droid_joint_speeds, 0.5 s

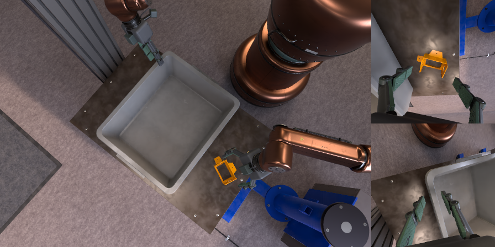R joints 34 87 -9 106 107 -85 28, 607 -439 659, 1 37 -93, 1 93 37, 52. L joints 83 51 -66 102 63 -74 44, 781 102 595, 30 -14 -94, 44 90 0, 120. Torso joints 104. Camera 887 -67 1485, -16 -12 -98, -60 80 0

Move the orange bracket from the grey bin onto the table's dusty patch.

[0.05, 0.09, 0.08, -0.09, 0.13, -0.13, -0.05, 0.63, 0.09, 0.08, 0.07, 0.09, 0.13, -0.11, 0.02, 0.13, 0.000]
